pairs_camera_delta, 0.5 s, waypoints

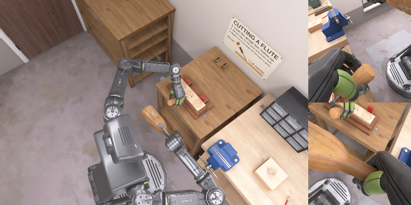R 79 212 1265, -39 40 83, 70 -45 55, 0, tips 13 49 119, 20 42 122, 5 35 117, -11 44 118, -27 46 108. L 119 -5 1433, -25 58 78, -52 -76 40, 33, tips 15 -23 124, 21 -71 125, 4 -70 125, -13 -67 122, -27 -68 109. Base. Camera 2278, -2 -42 -91

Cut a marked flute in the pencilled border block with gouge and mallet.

R: position x=+0 y=-1 z=-2 rotation rx=+1.1 ry=-0.7 rz=+0.3 thumb thumb_x=+10 thumb_y=+30 thumb_z=-17 index index_x=-4 index_y=-29 index_z=-22 middle middle_x=-1 middle_y=+0 middle_z=+1 ring ring_x=+0 ring_y=+0 ring_z=+0 little little_x=+1 little_y=+0 little_z=+0 | L: position x=+0 y=+2 z=+4 rotation rx=+0.0 ry=+0.1 rz=+0.0 grip=-15 thumb thumb_x=+1 thumb_y=-35 thumb_z=-13 index index_x=-1 index_y=+22 index_z=-6 middle middle_x=+0 middle_y=+11 middle_z=-4 ring ring_x=+0 ring_y=+6 ring_z=-2 little little_x=+0 little_y=+0 little_z=+0 | base forward=+0 left=+0 turn_left=+0.0
